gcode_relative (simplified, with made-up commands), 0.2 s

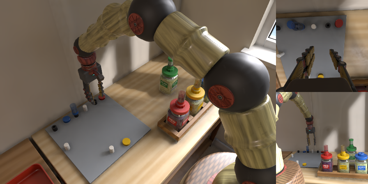R 736 -8 157, -1 0 -100, 0 -100 0, 50. Base. Camera 101 336 854, 51 -51 -70, -71 -70 -1

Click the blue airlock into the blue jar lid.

G91 G1 X37.9 Y40.4 Z-9.6 A-0.1 B0.0 C0.0 S49.8
